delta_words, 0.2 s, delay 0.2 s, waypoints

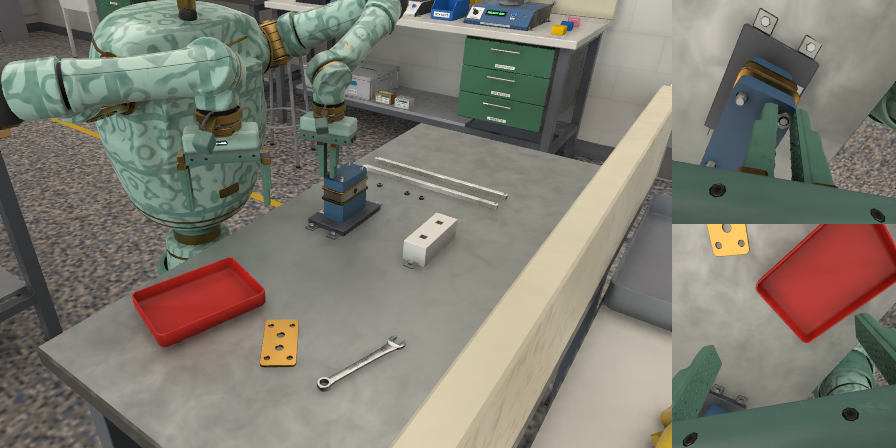R -174 415 772, 0 100 -1, -99 0 -16, 110. L -16 503 1063, -1 100 -1, -93 -1 37, 12. Base. Camera 629, 0 51 86, 100 0 0

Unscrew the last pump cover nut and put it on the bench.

R right 1 tipaway 0 L tipaway 1 ccw 54 close 12 B500501500
